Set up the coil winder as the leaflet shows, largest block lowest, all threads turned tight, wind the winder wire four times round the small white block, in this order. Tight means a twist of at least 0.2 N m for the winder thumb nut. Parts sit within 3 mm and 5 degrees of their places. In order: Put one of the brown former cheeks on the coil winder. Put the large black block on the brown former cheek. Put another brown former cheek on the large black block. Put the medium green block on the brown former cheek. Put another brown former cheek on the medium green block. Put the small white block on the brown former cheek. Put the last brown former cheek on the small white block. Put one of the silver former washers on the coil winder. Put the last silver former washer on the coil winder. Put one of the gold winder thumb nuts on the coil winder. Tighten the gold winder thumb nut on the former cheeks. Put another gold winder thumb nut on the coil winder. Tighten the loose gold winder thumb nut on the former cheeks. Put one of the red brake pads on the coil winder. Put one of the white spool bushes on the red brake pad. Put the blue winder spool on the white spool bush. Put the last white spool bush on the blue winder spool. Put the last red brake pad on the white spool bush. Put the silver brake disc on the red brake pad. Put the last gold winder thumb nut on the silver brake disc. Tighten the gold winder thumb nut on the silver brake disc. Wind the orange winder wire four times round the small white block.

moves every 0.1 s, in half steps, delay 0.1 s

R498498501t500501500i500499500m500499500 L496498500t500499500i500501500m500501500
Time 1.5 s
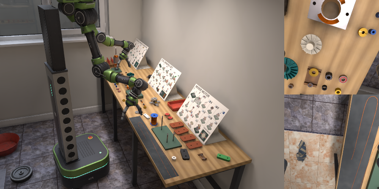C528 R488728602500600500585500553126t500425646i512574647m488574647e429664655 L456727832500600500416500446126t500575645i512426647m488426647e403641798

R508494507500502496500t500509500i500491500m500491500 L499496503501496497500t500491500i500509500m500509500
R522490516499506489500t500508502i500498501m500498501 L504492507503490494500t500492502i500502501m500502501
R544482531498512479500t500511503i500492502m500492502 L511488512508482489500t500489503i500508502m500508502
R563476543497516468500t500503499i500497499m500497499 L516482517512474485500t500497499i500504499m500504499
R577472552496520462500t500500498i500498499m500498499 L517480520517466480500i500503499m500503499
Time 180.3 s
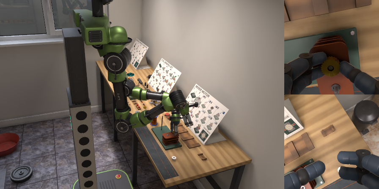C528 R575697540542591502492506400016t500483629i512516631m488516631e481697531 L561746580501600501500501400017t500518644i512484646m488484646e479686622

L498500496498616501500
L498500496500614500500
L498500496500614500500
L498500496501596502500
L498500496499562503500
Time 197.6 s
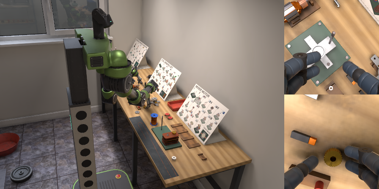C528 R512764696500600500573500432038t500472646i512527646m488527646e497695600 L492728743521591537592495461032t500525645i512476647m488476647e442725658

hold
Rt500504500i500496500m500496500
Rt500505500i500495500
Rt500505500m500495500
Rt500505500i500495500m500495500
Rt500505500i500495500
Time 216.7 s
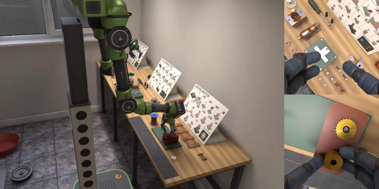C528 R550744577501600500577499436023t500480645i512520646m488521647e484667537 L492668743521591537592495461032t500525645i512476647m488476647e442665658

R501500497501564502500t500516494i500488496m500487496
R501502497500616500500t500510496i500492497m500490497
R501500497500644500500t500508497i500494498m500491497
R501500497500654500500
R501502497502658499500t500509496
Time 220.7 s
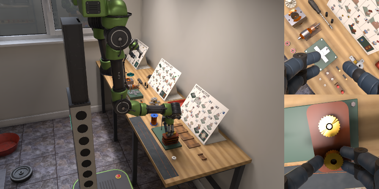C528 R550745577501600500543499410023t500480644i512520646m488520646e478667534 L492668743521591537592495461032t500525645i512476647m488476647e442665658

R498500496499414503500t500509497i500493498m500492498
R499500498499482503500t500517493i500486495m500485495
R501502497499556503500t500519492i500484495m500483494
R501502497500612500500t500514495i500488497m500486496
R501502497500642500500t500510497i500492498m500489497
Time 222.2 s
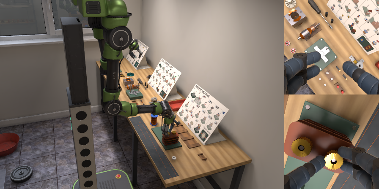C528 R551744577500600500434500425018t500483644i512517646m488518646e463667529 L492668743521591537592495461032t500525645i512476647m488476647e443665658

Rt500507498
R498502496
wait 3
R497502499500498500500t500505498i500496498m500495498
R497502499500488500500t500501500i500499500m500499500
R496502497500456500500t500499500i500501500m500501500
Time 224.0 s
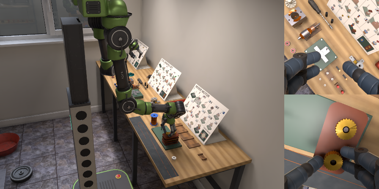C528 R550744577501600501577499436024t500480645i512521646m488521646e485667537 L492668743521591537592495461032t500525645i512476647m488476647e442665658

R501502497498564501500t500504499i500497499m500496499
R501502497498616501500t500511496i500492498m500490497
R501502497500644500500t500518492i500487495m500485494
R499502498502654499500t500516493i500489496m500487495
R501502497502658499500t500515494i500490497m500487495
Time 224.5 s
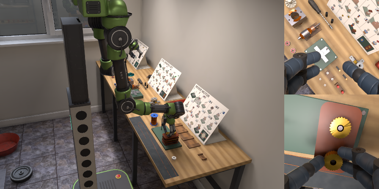C528 R550745577500600499551499414018t500483644i512517645m488519646e480667535 L492668743521591537592495461032t500525645i512476647m488476647e442665658

R501500497502654499500t500513495m500487496
R498500496502644499500i500491497m500488496
R499500498503628496500t500510497i500493498m500491497
R499500498503588496500t500503499i500498499m500497499
R497500499503540496500t500499500i500501500m500501500
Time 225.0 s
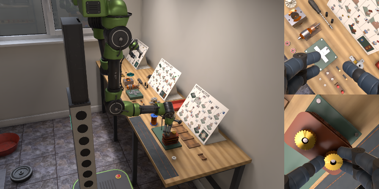C528 R551745577499600499452498412018t500483644i512517645m488518646e466667530 L492668743521591537592495461032t500525645i512476647m488476647e442665658

R497502499502476499500i500501500m500502500
R497502499500426500500m500501500
R497502499500388500500
R499502498502364499500
R499502498502350499500
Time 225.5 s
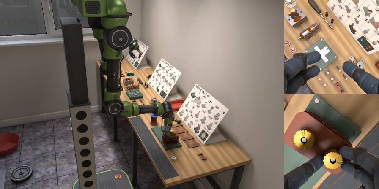C528 R550745577500600499463499407022t500481644i512519646m488520646e466667530 L492668743521591537592495461032t500525645i512476647m488476647e442665658

R501500497503344501500t500501499i500498499
R498500496501342502500
R500500496501342502500i500497499
R498500496499370503500t500500501i500499501m500498500
R498500496499418503500t500509498i500493499m500491498
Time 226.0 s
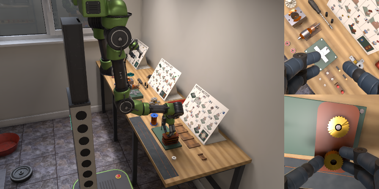C528 R550745577501600500563499423022t500481644i512519645m488520646e482667536 L492668743521591537592495461032t500525645i512476647m488476647e442665658

R498500496499490503500t500517493i500487496m500485495
R501502497501564502500t500519492i500486494m500484494
R501502497500616500500t500516494i500488496m500485495
R501500497500644500500t500510497i500493498m500489497
R501500497500656500500i500493498
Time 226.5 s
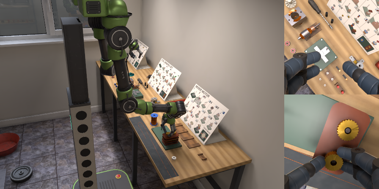C528 R550745577501600500567499426017t500483643i512516645m488518646e483667536 L492668743521591537592495461032t500525645i512476647m488476647e442665658

R501502497503660501500t500512496i500492497m500488496
R500502496503656501500m500489496
R498502496504644498500t500510496
R498500496503628496500t500508498i500495499m500493498
R497500499503588496500t500503499i500498499m500498499
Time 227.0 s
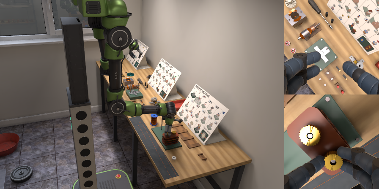C528 R551745577499600499468498405017t500483644i512516645m488518646e468667531 L492668743521591537592495461032t500525645i512476647m488476647e442665658

R497502499503540496500t500499500i500501500m500501500
R497502499502478499500t500498500i500502500m500502500
R497502499500428500500
R497502499500388500500m500501500
R499502498500364500500
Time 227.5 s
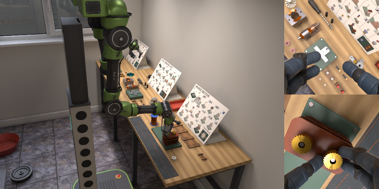C528 R550745577500600499449499414023t500480645i512519646m488520646e465667530 L492668743521591537592495461032t500525645i512476647m488476647e443665658

R499502498503352501500
R501500497503346501500
R499500498503342501500i500499499
R498500496501342502500
R498500496499370503500t500501500i500499500m500498499
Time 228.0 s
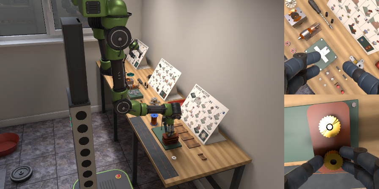C528 R550745577501600500545499410023t500480644i512520646m488521646e478667534 L492668743521591537592495461032t500525645i512476647m488476647e442665658

R498500496499418503500t500509497i500493498m500491497
R498500496499490503500t500517493i500487496m500485495
R501502497499562503500t500517493i500486496m500485495
R501502497500616500500t500514495i500489497m500486496
R501502497500644500500t500514495
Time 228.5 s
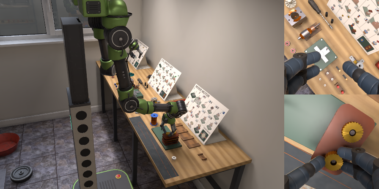C528 R550745577500600500579500439017t500483644i512516645m488518646e486667537 L492668743521591537592495461032t500525645i512476647m488476647e442665658

R501500497500656500500
R501502497503660501500t500513495i500491497m500488496
R499502498503654501500t500512495i500492497m500489496
R498502496504644498500t500511496m500490496
R499502498503628496500t500510497i500493498m500491497
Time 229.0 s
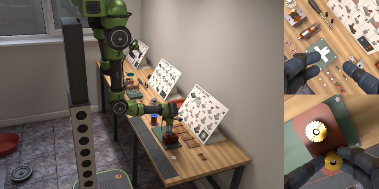C528 R551745577499600498488498401017t500483644i512516645m488518646e470667532 L492668743521591537592495461032t500525645i512476647m488476647e442665658

R499500498503592496500
Rt500510497i500494498
Rt500509497
Rm500492497
Rt500508497i500494498
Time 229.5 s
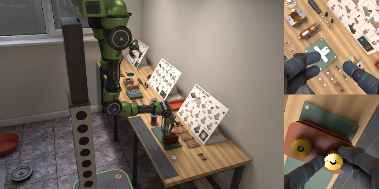C528 R551745577500600500435500424018t500483644i512517646m488518646e463667529 L492668743521591537592495461032t500525645i512476647m488476647e443665658

Rt500507497
R498502496
Ri500494498m500492498
Rt500507498
hold
R499502498t500504499i500497499m500495499
R497502499500498500500t500501500i500499500m500499500
R497502499500482500500t500499500i500501500m500501500
R497502499500446500500t500498500i500502500m500502500
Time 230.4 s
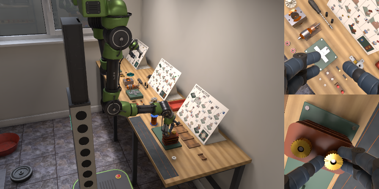C528 R551745577500600500434500425019t500482644i512517646m488519647e463667529 L492668743521591537592495461032t500525645i512476647m488476647e442665658

R497504499500410500500
R497504499500378500500
R499502498503360501500
R501500497503348501500
R501500497503344501500i500498499
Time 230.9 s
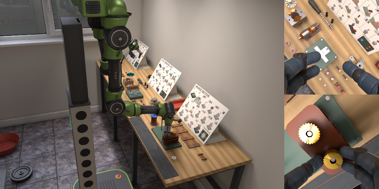C528 R550745577501600499488499401024t500480645i512520646m488521647e469667532 L492668743521591537592495461032t500525645i512476647m488476647e442665658

R500500496501342502500
R498500496499346503500t500500501i500499501m500497500
R496500497499384503500t500504499i500498500m500495499
R498500496499436503500t500512496i500491498m500489497
R498502496499514503500t500519492i500485495m500484494
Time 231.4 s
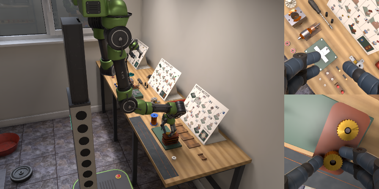C528 R550745577501600500580499440022t500480645i512519646m488519647e486667537 L492668743521591537592495461032t500525645i512476647m488476647e442665658

R501502497498580501500t500515494i500487496m500486495
R501502497500628500500t500511496i500491497m500489496
R501500497500650500500t500509497i500494498m500491497
R501500497503658501500
R501502497503658501500t500510497m500490497
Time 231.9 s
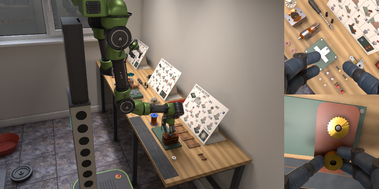C528 R550745577501600499545499411018t500482644i512516646m488518646e479667535 L492668743521591537592495461032t500525645i512476647m488476647e442665658

R501502497502652499500
R498502496501642497500t500509497i500494498m500491497
R499500498503618496500t500505498i500496499m500495498
R499500498504576495500t500501500i500499500m500499500
R497500499503522496500t500499500i500501500m500501500
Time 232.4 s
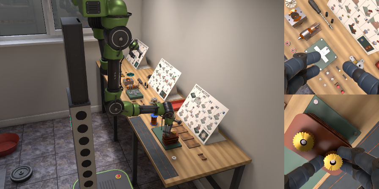C528 R551745577499600498448498415018t500482644i512517646m488518646e465667530 L492668743521591537592495461032t500525645i512476647m488476647e442665658

R497502499502460499500t500498500i500502500m500502500
R497502499500414500500
R499502498500380500500
R501502497502360499500m500501500
R501502497503348501500
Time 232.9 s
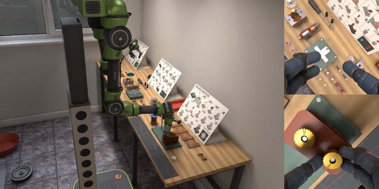C528 R550745577500600499469499405023t500479645i512520646m488520646e467667531 L492668743521591537592495461032t500525645i512476647m488476647e442665658

R501502497503344501500i500499499
R498500496501342502500
R498500496501346502500t500500501i500498500m500498500
R496500497499384503500t500504499i500497500m500496499
R498500496499436503500t500512496i500490498m500489497
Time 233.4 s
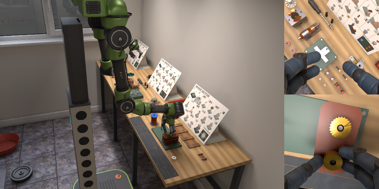C528 R550745577501600500568499427023t500479645i512519646m488520646e483667536 L492668743521591537592495461032t500525645i512476647m488476647e442665658

R499502498499514503500t500518493i500487495m500486495
R501502497500582500500t500514494
R501500497500628500500t500514495i500488496
R501500497500650500500t500512495i500490496m500488496
R501500497501656502500t500512496i500490497m500489497
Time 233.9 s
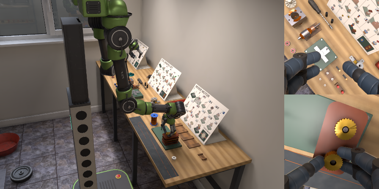C528 R550745577501600500563499422018t500482644i512516646m488518646e482667536 L492668743521591537592495461032t500525645i512476647m488476647e442665658

R501500497502658499500t500511496i500491497m500490497
R501500497502650499500t500510497
R501500497503640496500m500491497
R499500498503616496500t500506498i500495498m500494498
R499500498503574496500t500501500i500499500m500499500
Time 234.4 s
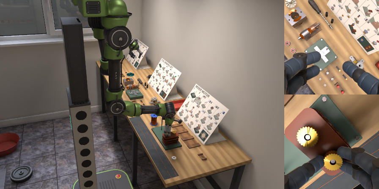C528 R551745577499600499463498407018t500482644i512517646m488518646e467667531 L492668743521591537592495461032t500525645i512476647m488476647e442665658

R499500498503522496500t500499500i500501500m500501500
R499502498502460499500t500498500i500502500m500502500
R499502498500414500500
R499502498500380500500
R499502498502360499500m500501500
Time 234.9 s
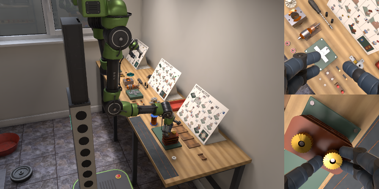C528 R550745577500600500453499412023t500480645i512520646m488519646e465667530 L492668743521591537592495461032t500525645i512476647m488476647e443665658

R499502498502348499500
R499502498503344501500t500501500
R498500496501342502500
R498500496499346503500t500500501i500498500m500498500
R498500496499382503500t500502500
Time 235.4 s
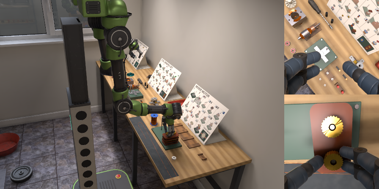C528 R550745577501600500550499414023t500480645i512520646m488520646e480667535 L492668743521591537592495461032t500525645i512476647m488476647e442665658

R498500496499436503500t500510497i500492498m500491498
R498502496499514503500t500517493i500487496m500485495
R501502497498582501500t500514494m500487495
R501502497500628500500t500508497i500493498m500491497
R501500497500648500500t500507498i500495499
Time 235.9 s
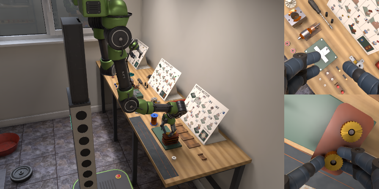C528 R550745577500600500576500435017t500483644i512516646m488518646e485667537 L492668743521591537592495461032t500525645i512476647m488476647e442665658

R501500497503656501500t500507498m500493498
R501502497503658501500t500508498m500492498
R501502497502652499500i500494498
R498502496501642497500
R499500498503618496500
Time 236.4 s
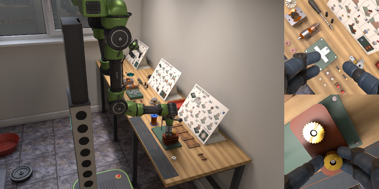C528 R551745577499600499482499402018t500482645i512516646m488518647e470667532 L492668743521591537592495461032t500525645i512476647m488476647e442665658

R499500498504578495500t500506498i500496499m500494498
Rt500505498i500497499
Rm500495498
Rt500504499
hold
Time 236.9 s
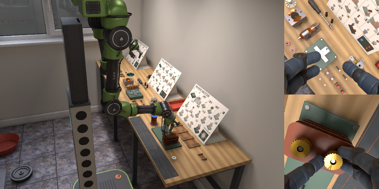C528 R551745577500600500434501425019t500482645i512517646m488519647e463667529 L492668743521591537592495461032t500525645i512476647m488476647e443665658

Rm500494498
hold
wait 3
R499502498500498500500t500502499i500498499m500497499
R499502498498490501500t500499500i500501500m500501500
R497502499498458501500t500498500i500502500m500502500
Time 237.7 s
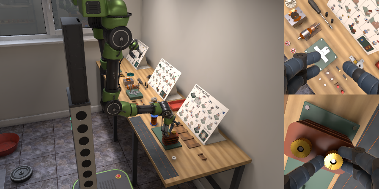C528 R551745577501600500434501425020t500482645i512518646m488519647e463667529 L492668743521591537592495461032t500525645i512476647m488476647e442665658

R496502497498420501500t500497500i500503500m500503500
R498504496500386500500m500502500
R499502498500364500500i500501500
R501502497503352501500t500499500
R501500497503344501500
